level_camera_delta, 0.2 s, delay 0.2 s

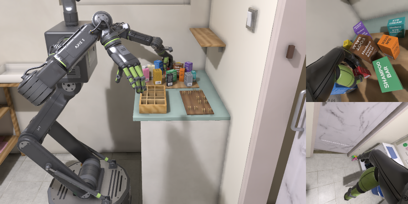R -79 364 860, -1 100 -1, 80 0 -60, 96, tips 15 -12 123, 21 106 124, 4 106 125, -13 107 122, -28 104 102. L 102 633 1770, 0 100 0, -65 0 -76, 17, tips 16 -30 124, 22 -62 125, 4 -62 125, -10 -40 66, -21 -39 60. Base. Camera 708, 0 45 89, 100 0 0

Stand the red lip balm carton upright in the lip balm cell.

R500500500500500500500t500500500 L501461500500519500485t500491498i500505498m500504499r500500500l500500500
